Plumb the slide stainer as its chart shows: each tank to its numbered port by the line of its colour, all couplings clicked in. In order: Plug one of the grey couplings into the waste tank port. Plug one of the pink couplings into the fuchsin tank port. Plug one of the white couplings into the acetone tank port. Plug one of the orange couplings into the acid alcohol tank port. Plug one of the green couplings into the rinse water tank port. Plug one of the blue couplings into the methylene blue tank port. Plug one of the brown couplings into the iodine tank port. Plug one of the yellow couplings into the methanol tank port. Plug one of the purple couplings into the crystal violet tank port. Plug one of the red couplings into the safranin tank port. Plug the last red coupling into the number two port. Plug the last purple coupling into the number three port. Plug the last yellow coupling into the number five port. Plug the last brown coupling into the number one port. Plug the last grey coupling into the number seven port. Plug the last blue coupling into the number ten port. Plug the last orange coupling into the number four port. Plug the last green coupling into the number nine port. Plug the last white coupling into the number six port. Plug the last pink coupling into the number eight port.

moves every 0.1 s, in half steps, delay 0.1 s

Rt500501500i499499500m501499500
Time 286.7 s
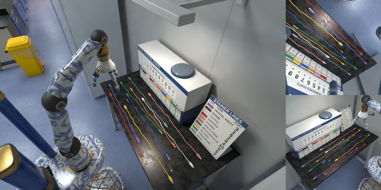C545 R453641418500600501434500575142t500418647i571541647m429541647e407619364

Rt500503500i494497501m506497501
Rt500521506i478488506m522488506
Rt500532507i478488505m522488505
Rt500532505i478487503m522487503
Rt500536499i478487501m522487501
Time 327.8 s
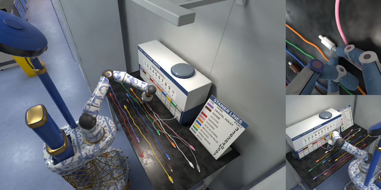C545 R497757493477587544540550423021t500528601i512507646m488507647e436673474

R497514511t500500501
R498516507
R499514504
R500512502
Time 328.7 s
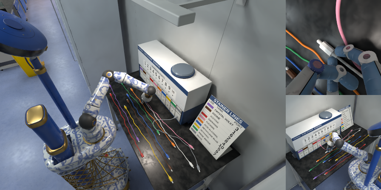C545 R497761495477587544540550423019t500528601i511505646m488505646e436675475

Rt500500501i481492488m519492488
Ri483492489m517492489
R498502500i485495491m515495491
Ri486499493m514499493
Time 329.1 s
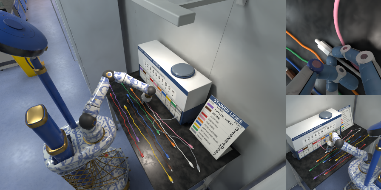C545 R497761496477587544540550423014t500528602i509501644m491501644e436675475

Ri486500493
Rt500500499
Rt500500498
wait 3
R500482500500504500500e490496502
R499464502500508500500
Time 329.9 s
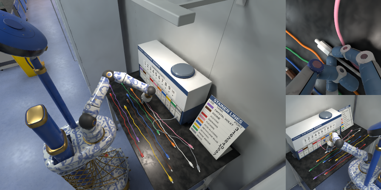C545 R496761496477587544540550423014t500528600i509501644m491501644e436675475

R496452507500516500500
R495446514500522500500
R493454522500528500500
R490470527500532502500
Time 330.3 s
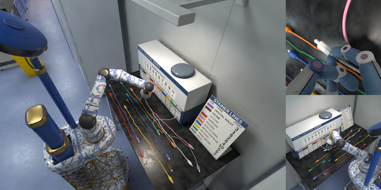C545 R496750498484587547529550418014t500528600i509501644m491501644e430670474

R489484532502534500500
R490492534502536500500e450496513
R490496534500536500500
R490498534500536500500
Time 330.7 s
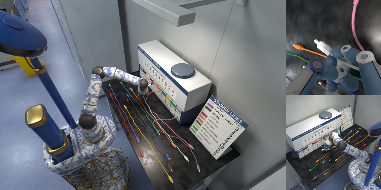C545 R494747505496586550506550414014t500528600i509501644m491501644e420666475

R488498534500536500500
R488498534500534500500
R490498534500534500500
R490498535500536498500
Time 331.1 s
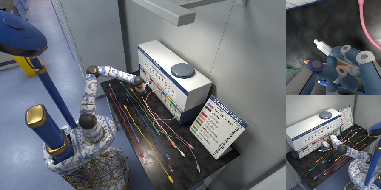C545 R492747513510586549482550415014t500528600i509501644m491501644e410667477

R488498536500536498500e447520511
R488498536502536500500e450524513
R490498535502536500500
R490498534500536500500
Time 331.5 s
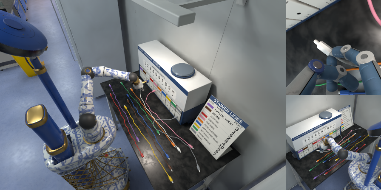C545 R490746520523586545460550424014t500528600i509501644m491501644e399670479

R488498534500534500500
R488498536500534498500
R490500535500536498500
R493500537502536500500
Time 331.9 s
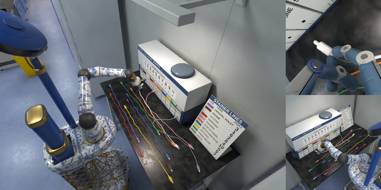C545 R488746528534587537441550437014t500528600i509501644m492502644e390676481

R499504535502532500500
R504508532500528500500
R511514528500526500500
R517516527500520500500
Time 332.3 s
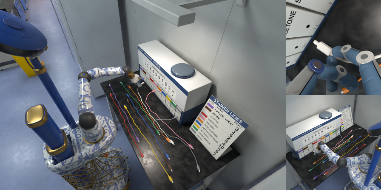C545 R488747535542586527428550452014t500528600i509501644m492502644e387684485

R520516522502514500500
R520516514502510500500
R512510507
hold
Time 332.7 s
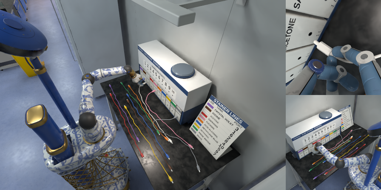C545 R493751539545586523423550460014t500528600i509501644m492502644e391691488

hold
hold
R500498500500502502500
R502498500499504502500
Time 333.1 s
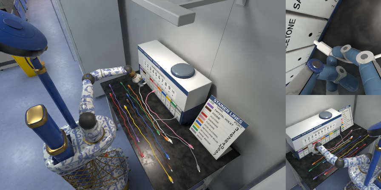C545 R493751539545586523423550460014t500528600i509501644m492502644e392691488

R502498501499504502500
R502498501499504502500
R504498501
R504498501500504502500
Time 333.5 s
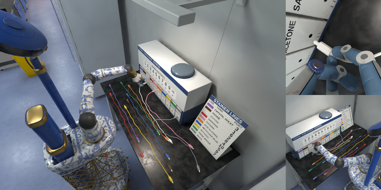C545 R493751540544587521421549462014t500528600i509501644m492502644e393692488

R502500501500504502500
R502500501499504502500
R505498503499504502500
R507498502499504502500
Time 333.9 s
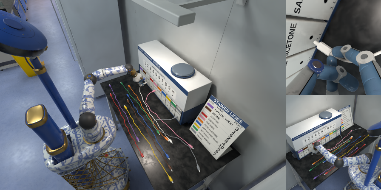C545 R494751540543588519419547464014t500528600i509501644m492502644e395692488

R509500502
R509500504500502500500
R507498504
R507498504
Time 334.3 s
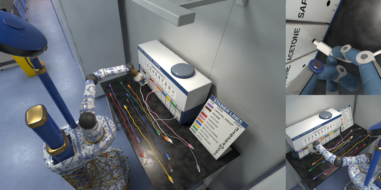C545 R496751541543589518418546466014t500528600i509501644m492502644e397693489

R507498504
R510498506
R512496507
R514496507
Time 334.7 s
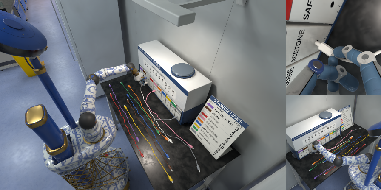C545 R497751542543589518418546466016t500528600i509504645m492505645e399694489

hold
R509498504
hold
hold
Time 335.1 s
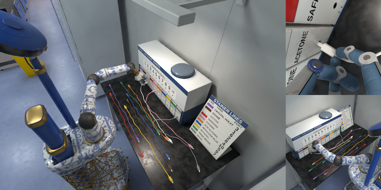C545 R498750542542589518418546466018t500528600i510508646m493509645e401694489

R502500500
R495500495
R490500494
R486500493500500500500e484502500
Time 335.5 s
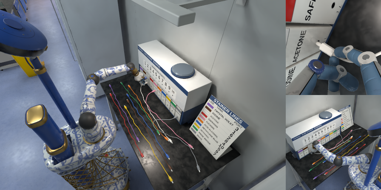C545 R497750541543589518418546466015t500528600i509504645m492505645e400693489

R483500492e479504499
R485500491
R492498494
hold
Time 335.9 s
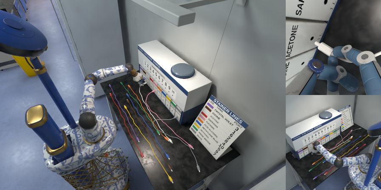C545 R494750540543589518418546466015t500528600i509503645m492504645e396693489

hold
R500500500
hold
R502500501500502500500
R505502503500504500500
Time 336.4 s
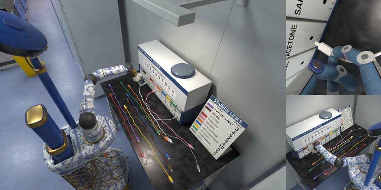C545 R494750540543589518418546466014t500528600i509503645m492504645e395693489

R505502503500504500500
R504500501500504502500
hold
R500500500
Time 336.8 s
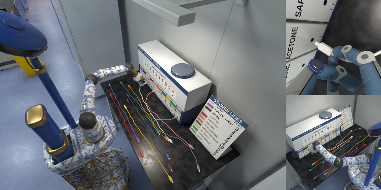C545 R495751540543589517417546468015t500528600i509502645m492504645e397694489

hold
hold
R502500501500502500500
R505500505
R507500504500502500500
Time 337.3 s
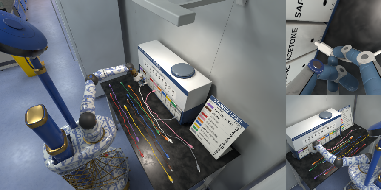C545 R495751540543589516417546469014t500528600i509502645m492504645e398694489

R507498502
R507498502
R507498504
R507500504
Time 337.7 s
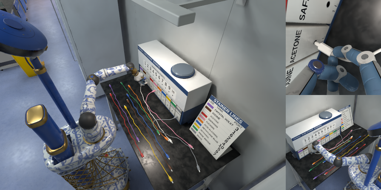C545 R496751541543589516416546470015t500528600i509502645m492504645e399695489

R509498504
R512496505
R514496507
hold
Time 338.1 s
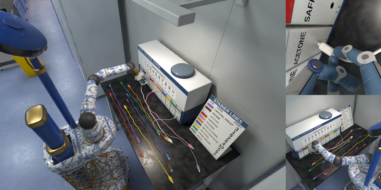C545 R498750542543589516416545470015t500528600i509504645m492505645e401695490

hold
hold
hold
R508502498
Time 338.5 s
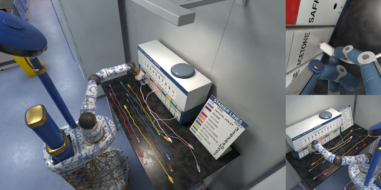C545 R498750543542589516416545470016t500528600i509505645m492506645e402695490

R510504498
R511502501
R514500505
R518498506
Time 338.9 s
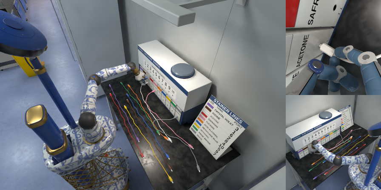C545 R499750543542589516416545469017t500528600i510506645m493508645e403695490

R520496507
R523494509
R523494509t500500502
R518498506t500500501
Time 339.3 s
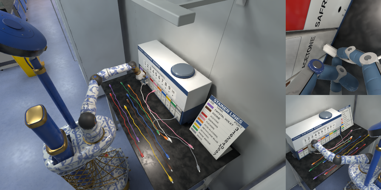C545 R501749544542589516416545469020t500528600i510509646m493511645e406695490

Rt500500499
R506504499t500500499
R497510495
R492512494t500500501
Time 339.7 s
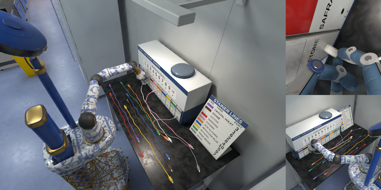C545 R501749544542589516416545469021t500528600i510510646m493513646e406695490

R492508494
R497506495
hold
hold
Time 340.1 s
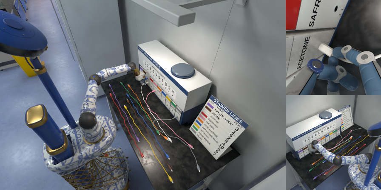C545 R499751542543589516416546470014t500528601i508502644m491504645e403695490

hold
Rt500500499i505503500m497502499
Ri509505499m491505499
hold
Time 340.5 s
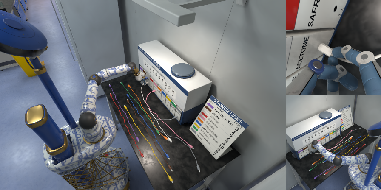C545 R500751542543589516416546470017t500528601i510503644m490505644e403695490

Ri506504500m492505500
Rt500500501i499501502m500501502
Ri497500503m504499503
Rt500500501i496499502m506497502
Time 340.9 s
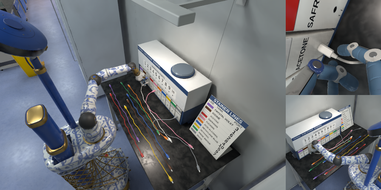C545 R500751542543589516416546470028t500528601i516507644m482509644e403695490

Rt500500501
hold
hold
R491484496500494500500
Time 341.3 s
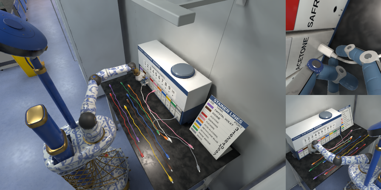C545 R500751542543589516416546470021t500528602i513506646m488507646e403695490

R483472492500488500500
R477468489500482500500i499501501
R475472490500476500500
R473480490500470500500
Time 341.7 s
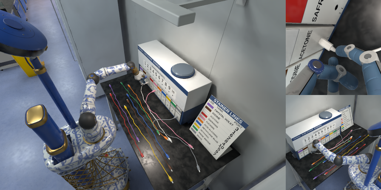C545 R496746541541589520419546463021t500528602i512506646m488507646e399691488

R471488493500466498500
R474496496500466498500
R476500496500466500500e489476488
R477502498500464500500
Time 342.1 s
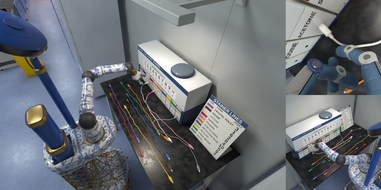C545 R490743540536588530431547444021t500528602i512507647m488507646e394682485

R477502498500464500500
R476504496500464500500t500500499
R476504496500464500500
R477502498500464500500
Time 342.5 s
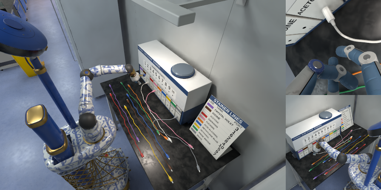C545 R485744539527588539450547428021t500528602i512507647m488507646e394677482

R479502497502464500500
R478504495502464500500t500500501
R477502498500464500500e513488495
R477504498500464500500e514492497
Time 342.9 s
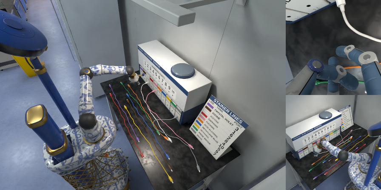C545 R479745539516587546472548417021t500528602i512507647m488507646e396671480

R479504499500464500500
R479502497500464502500
R477502498500464502500
R477504498502464500500t500500499
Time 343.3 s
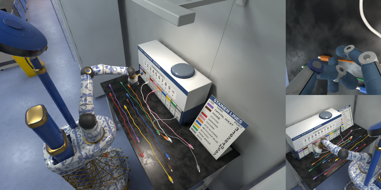C545 R474746539503587548496548413020t500528602i512507647m488507646e399669479

R477504498502464500500
R477506500500464502500
R479508499500466502500e518508506
R480514501500468500500
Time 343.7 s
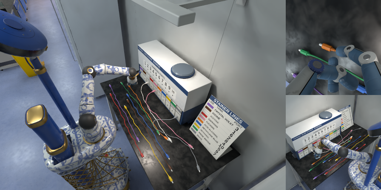C545 R467747538487587548522550416021t500528601i512507647m488507646e403669478

R482520502500470500500t500500501
R485526506500474502500
R487530507500478502500
R491530506500484500500
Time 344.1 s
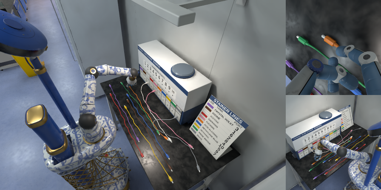C545 R464751539478587545538550422021t500528602i512507647m488507646e406671480

R493528506500490500500
R497516503t500500499
hold
Rt500500499
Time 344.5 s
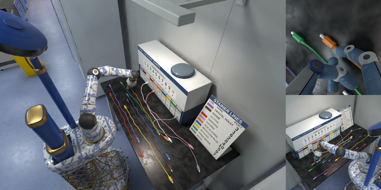C545 R462757540474587543545550426021t500528602i512507647m488507646e408674482

hold
R500500500t500500501
R500504506
R499510511500502500500
R499514511
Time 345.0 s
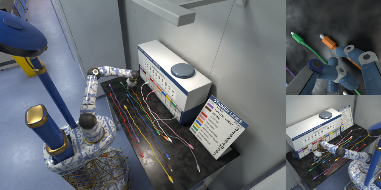C545 R462757541474587543544550426021t500528602i512507647m488507646e408674482

R500516508502502500500
R499516504
R499512502t500500499
hold
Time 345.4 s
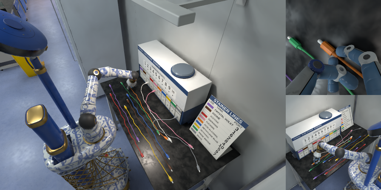C545 R462760543475586544543550425020t500528602i511507647m488507646e408676483

R500504500i502502500m500501501
Ri503503501m500502502
Ri504504502m499504503
Rt500500501i491497497m510497497
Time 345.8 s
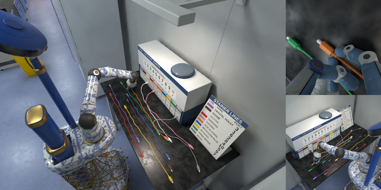C545 R462761543475586544543550425019t500528601i511506646m489505646e409676483

Ri481491488m519491488
Ri483491488m517492488
Ri484495490m515496490
Ri485499492m514500492
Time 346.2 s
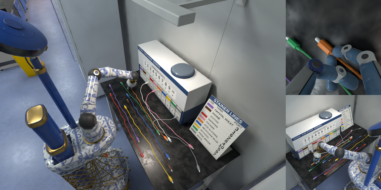C545 R462761543475586544543550425014t500528602i509501644m492500644e409677483

Rt500500499m514501493
Rt500500498
hold
hold
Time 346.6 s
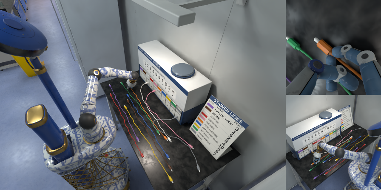C545 R462761543475586544543550425014t500528601i509501643m492500644e409677483

hold
R501484498500506500500
R504470493500512500500
R510466483498518500500
R519468477498524500500e485480489
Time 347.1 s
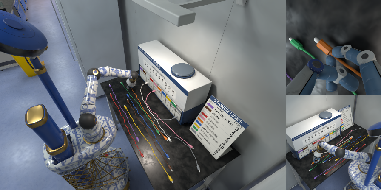C545 R462758542477586545540550423014t500528600i509501643m492500644e407674482

R527470468500528502500e485480489
R533474461499532502500
R536480456499534502500
R536482456498536500500
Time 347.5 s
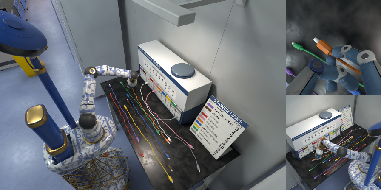C545 R468752535486587548522550416014t500528600i509501643m492500644e405669479

R538484453498536500500
R538486453498534499500
R540488455500534498500e488494495
R539486457500534498500
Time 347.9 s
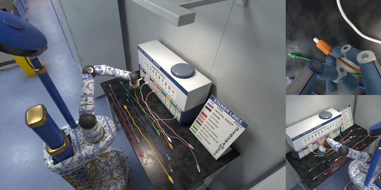C545 R477748525499587549499549413014t500528600i509501643m492500644e403665476

R539488457497534497500
R538492455497536497500
R538494455498536499500
R539494457500534498500e495506505
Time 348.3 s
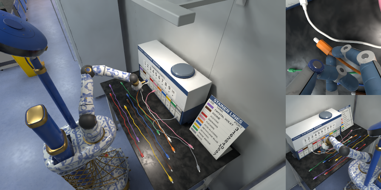C545 R486746515514587547476549416014t500528601i509501643m492500644e401664475

R539496457500534498500
R539498457498536500500
R538500455498536500500
R539500457500536500500
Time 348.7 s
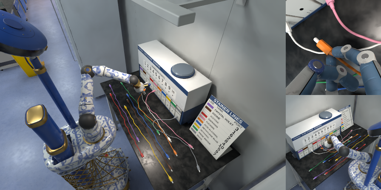C545 R495745506526587541455549425014t500528600i509501643m492500644e401665476

R538502462500534500500
R541504465500534500500e512522514
R542508471500532500500e517528516
R542512477500528500500
